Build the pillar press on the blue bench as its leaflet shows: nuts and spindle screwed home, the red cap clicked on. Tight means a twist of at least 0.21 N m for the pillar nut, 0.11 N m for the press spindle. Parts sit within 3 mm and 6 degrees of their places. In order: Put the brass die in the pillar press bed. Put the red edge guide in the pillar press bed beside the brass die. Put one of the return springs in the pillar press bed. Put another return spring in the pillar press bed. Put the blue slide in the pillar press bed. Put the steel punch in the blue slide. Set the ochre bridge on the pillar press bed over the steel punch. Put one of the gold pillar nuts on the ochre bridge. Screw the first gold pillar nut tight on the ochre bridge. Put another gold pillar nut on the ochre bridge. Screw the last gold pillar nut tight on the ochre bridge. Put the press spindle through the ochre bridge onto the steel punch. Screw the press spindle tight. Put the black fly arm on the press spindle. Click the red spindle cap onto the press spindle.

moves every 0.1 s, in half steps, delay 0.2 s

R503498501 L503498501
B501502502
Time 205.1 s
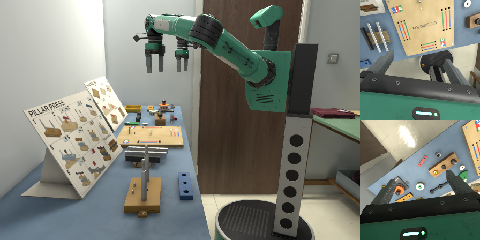C514 R503531683499600500462499408110e573487745 L470524576500600500538500593110e522483499

B502509508
B504517515
B505526522
B507534530
B509542537
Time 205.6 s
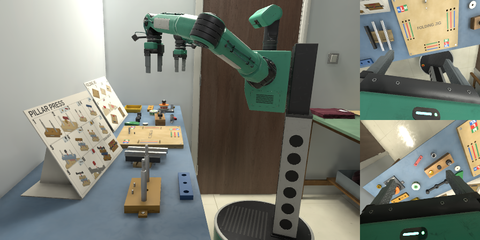C514 R497531673499600499466499406110e564487736 L468524564500600500534500594110e523483489

B510549543
B510555548
B511560552
B512564556
B512566559
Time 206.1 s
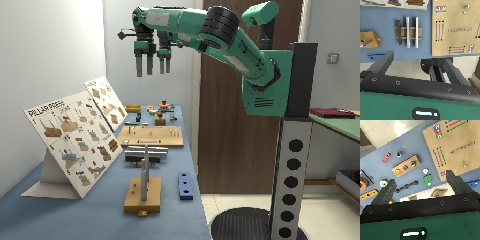C514 R474531626500600499482499402110e530487700 L464524513500600500517500598110e530483449

L504498499 B512568560
B512569560
B512568560
B512566559
B512564556
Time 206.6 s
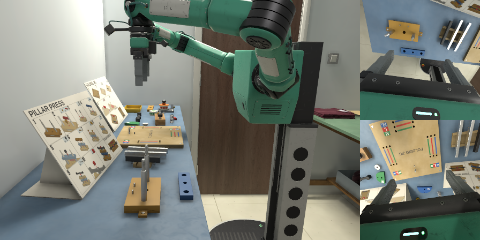C514 R457531557500600500504500400110e495487642 L472524445500600500495500600110e552483398

B511560552
B510554548
B509548543
B508541537
B507534530
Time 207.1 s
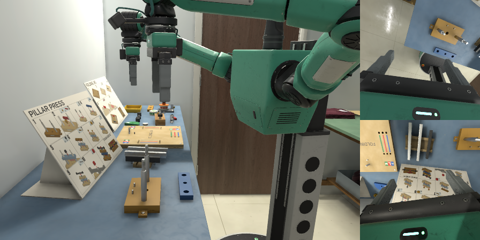C514 R455531497500600500523500403110e476487589 L491525390500600501476499597110e578483359

B506526522
B504517515
B502508508
hold
R502498508
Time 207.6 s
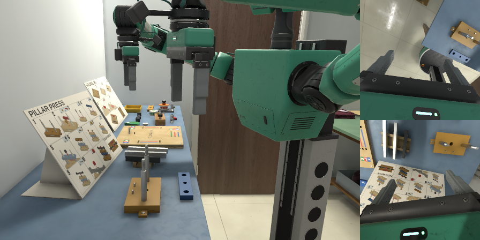C514 R457531473500600500531500405110e471487566 L501525370500600501469499595110e590483345

hold
hold
R502498508500500500460
R503498524500500500460
R507502548500500500460
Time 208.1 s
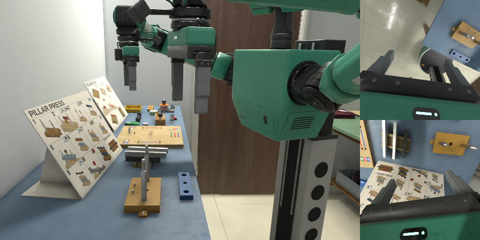C514 R457531474500600499531499405110e471487566 L501524370500600500469500595110e590483345

R508508567500500500460
R509516587500500500469 L502496506
R511522599
R512526605e524524597
R512528605500502500500e531524597
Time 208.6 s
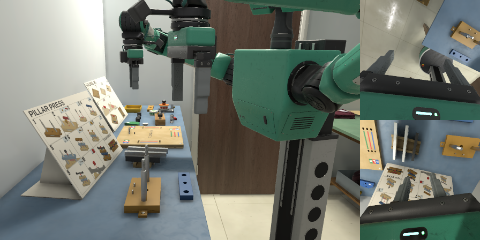C514 R459534494500600499531500405039e473492585 L501524371500600500469500595110e590483345

R512528605500510500500e537528595
R512528605500520500500e542530594
R512528605501526497500e547532590
R512530605501528497500e552534586
R512530605500530500500e560534584
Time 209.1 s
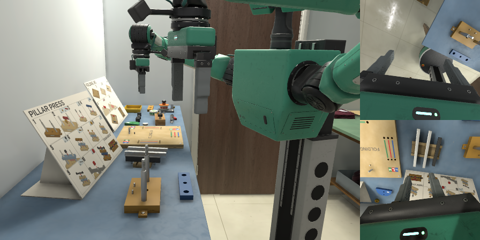C514 R461542522500600499518499402039e485499612 L501524371500600500469500595110e590483345

R512528605500532500500
R512528605502532499500
R512530603502532499500
R512530603500534500500
R510530604500536500500
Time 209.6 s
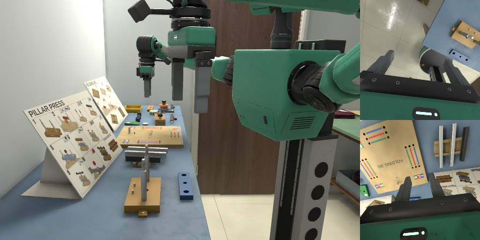C514 R464551551500600499489499401039e503510634 L501524371500600500469500595110e590483346

R510528604502536499500
R508526604502536499500
R506526605502538499500
R506526605502538499500
R503524604501536502500
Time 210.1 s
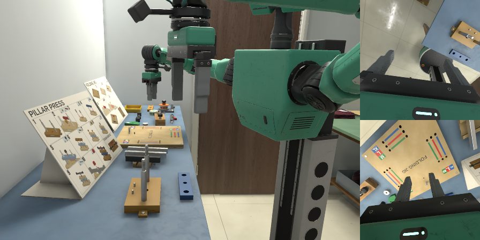C514 R466559579500600499455499410039e527521649 L501524371500600500469500595110e590483346

R502524604501536502500e571530518
R503524604502536499500
R502524604502536499500
R502524604500534500500
R502524604500534500500e544518505
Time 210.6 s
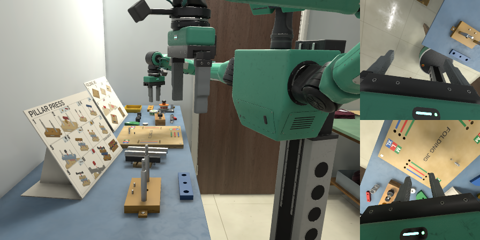C514 R466566608500600500428500431039e546528654 L501524371500600500469500595110e590483346

R502522606503534501500e541520504
R503524604503532501500
R503524604500530500500
R502524604500528500500
R501524602503524501500e513506500
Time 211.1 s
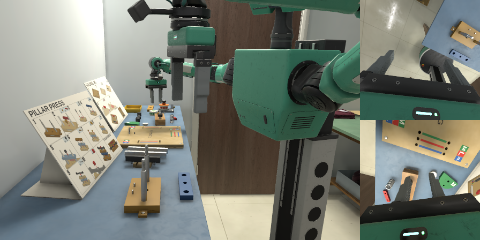C514 R467573637500600499410500456039e557532655 L501524371500600500469500595110e590483346

R501526602503520501500e506504500
R501528602501512502500e500502500
R502526598e494500500
R502524585e487500500
R502522566
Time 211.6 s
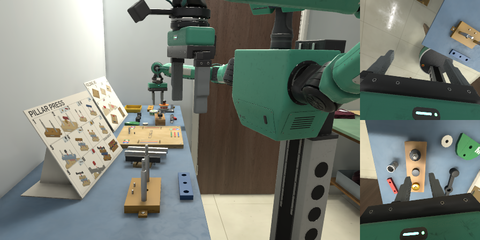C514 R467581666500600499405500470039e559533655 L501524371500600500469500595110e590483346

R501516544
R502510525502500499500
R501504508
hold
hold
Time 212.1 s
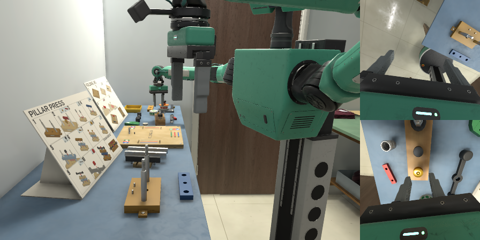C514 R467586677500600500405500470039e557532655 L501524371500600500469500595110e590483345

R502496499
hold
R503502501
R506512505
R507526508
R509538508501500502500
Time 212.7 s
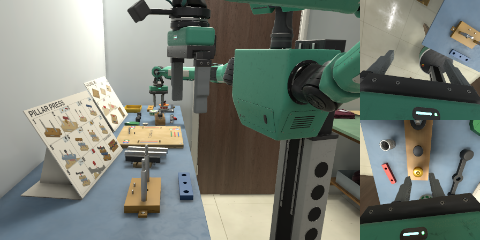C514 R467587678500600500405500470039e558532655 L501524371500600500469500595110e590483345

R506542505
R504538501e496508499
R501526497
R501516497
R502506499
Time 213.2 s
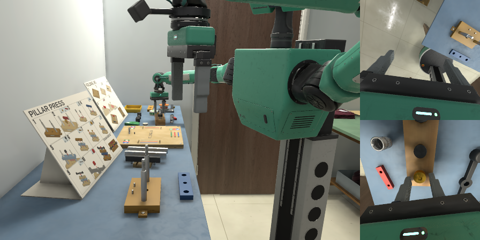C514 R468598679500600500405500470039e558533655 L501524371500600500469500595110e590483345

hold
R502498499
R504498499500500500461
hold
hold
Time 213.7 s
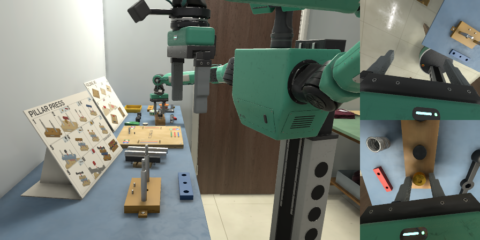C514 R468599679500600500405500470029e558532655 L501524371500600500469500595110e590483345

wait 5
R503494497
hold
hold
hold
R502486499
R501474497
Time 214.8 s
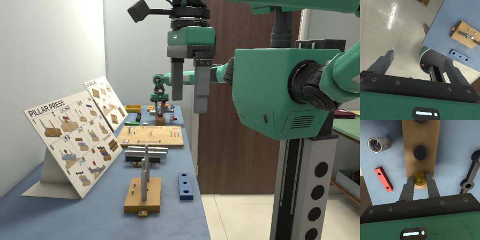C514 R468599679500600500405500470027e558533655 L501524371500600500469500595110e590483345

R505462494
R504456486
R506454467
R505452444e513506500
R504452421e513506500
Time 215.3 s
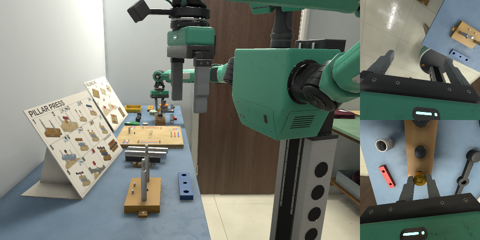C514 R468591677499600500405500470027e560532655 L501524371500600500469500595110e590483345

R503452403e506504500
R502458394e500500500
R501462391e487496500
R499468389e481496500
R494474389e470496499
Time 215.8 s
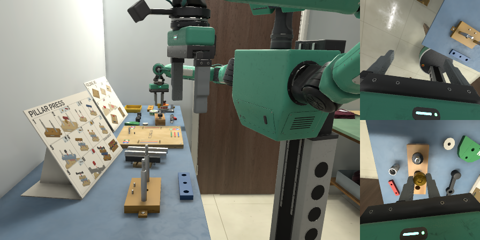C514 R469579653499600501405500470027e561533655 L501524371500600500469500595110e590483346

R492478387e460492498
R489480386
R489486386
R487488387
R485492385
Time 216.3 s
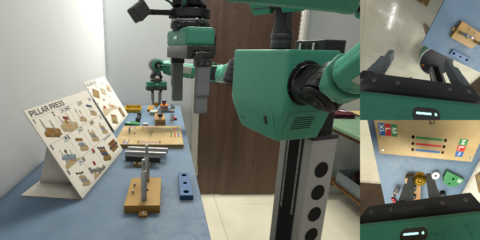C514 R466573623500600500405500470027e551530655 L501524371500600500469500595110e590483346

R483494386
R481496388
R483498388500502500500
R483500388
R481502388
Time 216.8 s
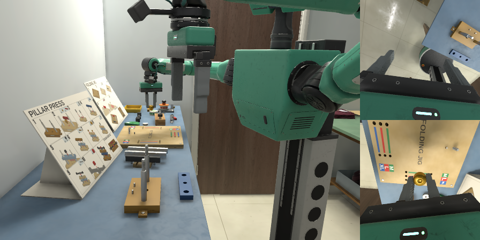C514 R461572592500600500404500470027e530523650 L501524371500600500469500595110e590483346

R482502390e407468452
R484502390e407462444
R484502390e409466439
R483506388
R483506388
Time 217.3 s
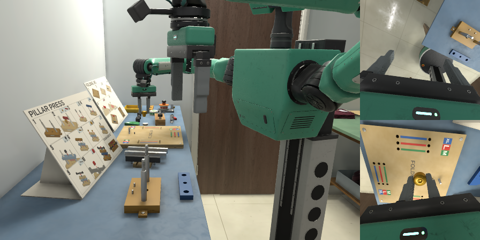C514 R456574561500600500404500471027e505514636 L501524371500600500469500595110e590484346

R484508390
R486508391
R488508388
R488508388e434486405
R492510389
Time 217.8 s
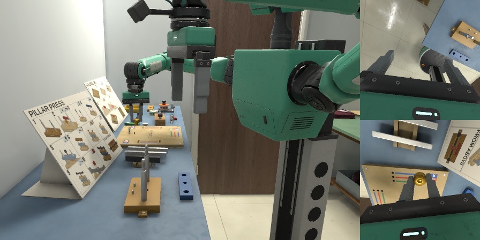C514 R451576530500600500404500471027e483511614 L501524371500600500469500595110e590483346

R494508389
R497508390
R501510391
R505510389
R509508390499502503500e472502391
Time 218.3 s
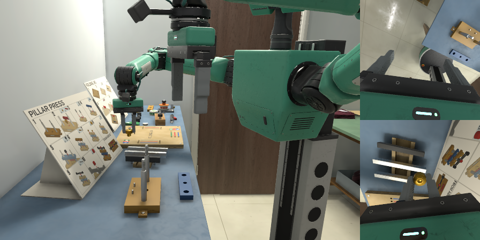C514 R449579500500600500404500471027e470510586 L501524371500600500469500595110e590484346

R516508390e479504393
R524510392e486506395
R532510395e492508396
R539508397e498506396
R546506399
